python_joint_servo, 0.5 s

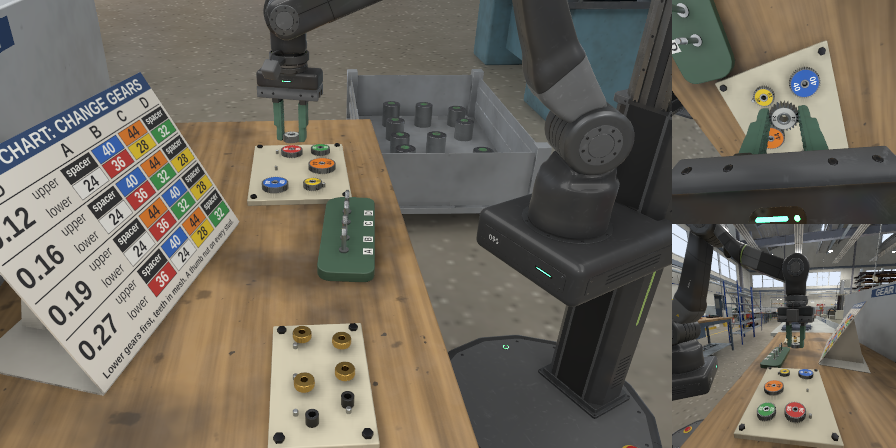R joints 28 36 77 0 68 102, 491 -309 127, 0 -1 -100, 76 -65 1, 31. Torso joints 393. Camera 924 621 529, -43 -75 -50, -87 49 0
arm.servo_j([0.495, 0.620, 1.336, -0.007, 1.180, 1.787])
arm.gripper.move(0.031)
torso.move(0.393)

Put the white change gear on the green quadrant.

arm.servo_j([0.217, 0.501, 1.473, -0.003, 1.169, 1.983])
arm.gripper.move(0.024)
